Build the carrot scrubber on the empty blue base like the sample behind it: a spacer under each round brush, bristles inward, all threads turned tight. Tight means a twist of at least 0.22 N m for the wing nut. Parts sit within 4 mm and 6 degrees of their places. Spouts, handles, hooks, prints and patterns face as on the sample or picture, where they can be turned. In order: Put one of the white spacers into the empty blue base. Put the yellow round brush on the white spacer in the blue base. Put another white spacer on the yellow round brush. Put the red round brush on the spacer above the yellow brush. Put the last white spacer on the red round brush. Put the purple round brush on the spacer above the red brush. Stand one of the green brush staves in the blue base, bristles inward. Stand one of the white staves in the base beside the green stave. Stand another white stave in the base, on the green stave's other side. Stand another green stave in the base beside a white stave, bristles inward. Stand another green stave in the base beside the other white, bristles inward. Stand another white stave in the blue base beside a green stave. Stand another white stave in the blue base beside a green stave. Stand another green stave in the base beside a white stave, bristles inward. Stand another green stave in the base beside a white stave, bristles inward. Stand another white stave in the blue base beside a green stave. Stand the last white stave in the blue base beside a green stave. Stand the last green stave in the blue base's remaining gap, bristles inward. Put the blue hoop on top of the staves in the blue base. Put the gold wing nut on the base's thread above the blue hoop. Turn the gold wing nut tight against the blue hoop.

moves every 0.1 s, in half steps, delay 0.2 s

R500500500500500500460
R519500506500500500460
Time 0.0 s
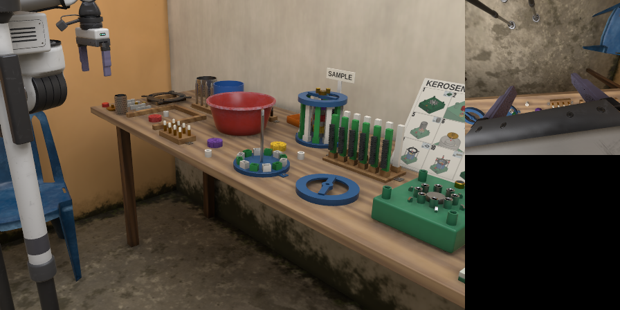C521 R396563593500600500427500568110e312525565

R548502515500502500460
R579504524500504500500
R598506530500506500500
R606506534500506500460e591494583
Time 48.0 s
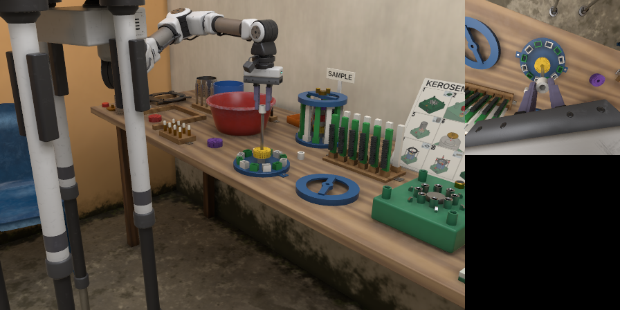C521 R522593593500600500407500536023e454532654

R502538502537500484500e534478476
R500536502539498484509e546502477
R502538502539498484500e552508475
R502540502539500486500
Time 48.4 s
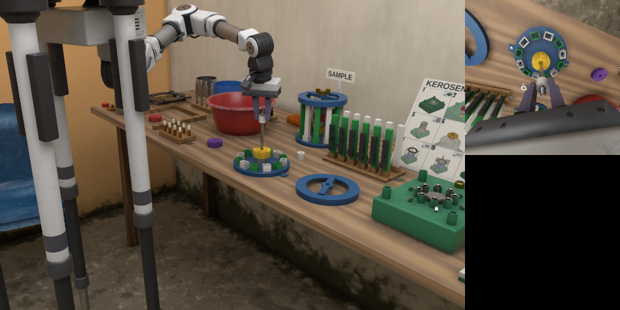C521 R522600593508597521407500536024e459529651

R502542502539500486500
R502546500537500486500
R500564500523500490500
R500574498
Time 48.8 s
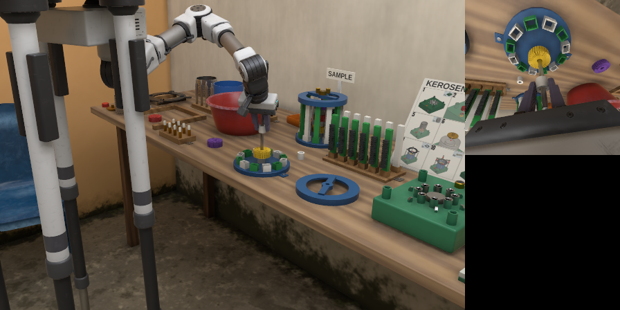C521 R522609594518587546407500536024e470529645

R500562498
R500536498
R500514500500500500497
R500504500
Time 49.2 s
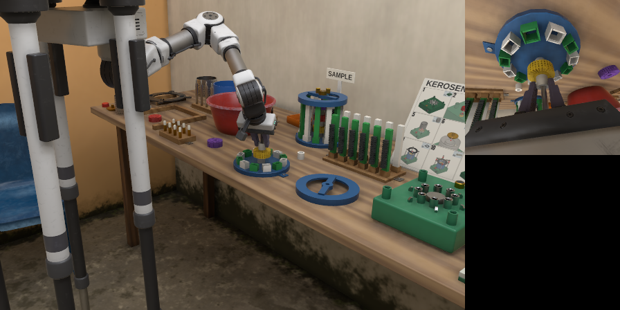C521 R522621594520583552407501536023e479534640

R500500500500500502496
hold
R502500500500500500509
hold
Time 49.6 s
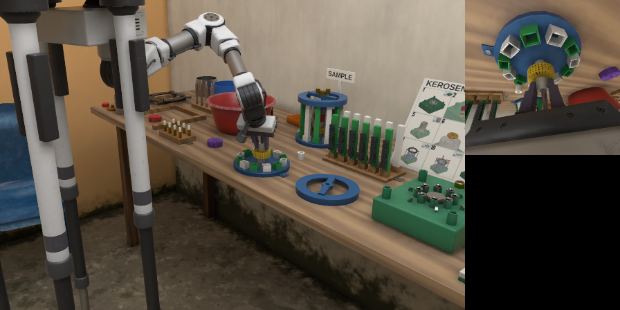C521 R522622594520583552407500536022e479535639

hold
R500500500500500500516
hold
hold
hold
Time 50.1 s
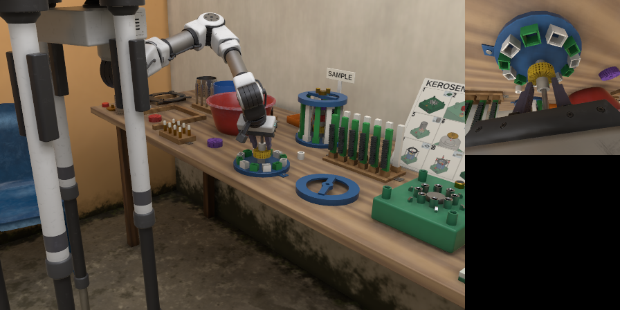C521 R522622594520583552407500536038e480535639

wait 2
R494472484
R489440469498500500500
R489412469494500503500
R490398479488500505500e463456514
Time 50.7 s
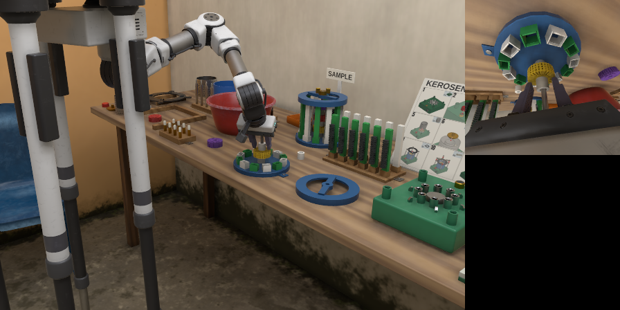C521 R521621593520583552407500536038e480534639

R495394492477500508500e439468534
R498400502467500513500
R499414508467500513500
R493432515471500511500
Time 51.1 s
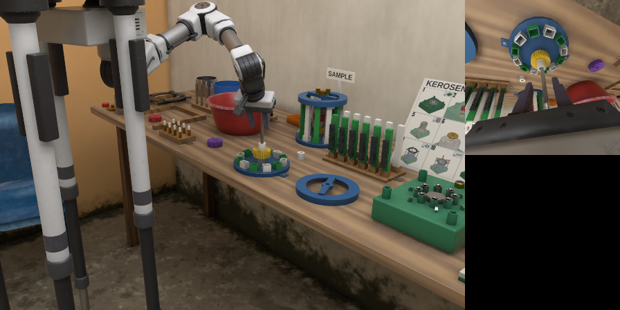C521 R520601588517588545407500536038e473526641

R472452539477498508500
R451466567482494506500
R436478585486494505500
R431486591490494505500
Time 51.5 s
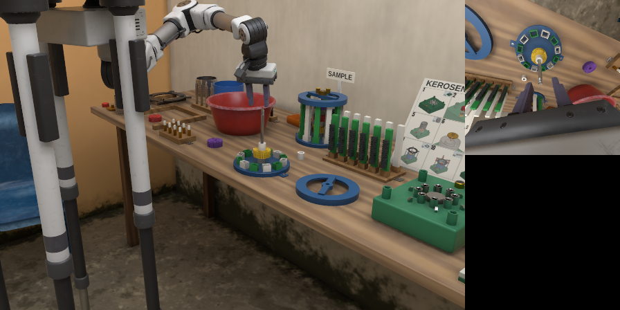C521 R517586591510596525406500535038e458526650

R429492592492494503500
R427494594494492503500
R427496594494492503500
R429498592496492502540e370522503
